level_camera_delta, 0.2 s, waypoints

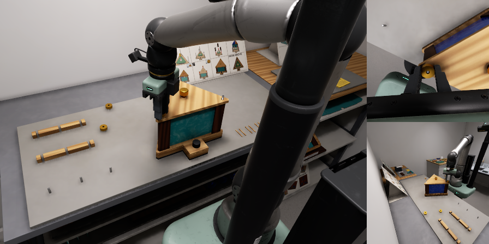R -34 470 619, 0 100 0, 46 0 89, 25. Base. Camera 660, 4 63 77, 100 -6 0

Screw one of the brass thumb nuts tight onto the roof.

R499500501500557501490 B500500500
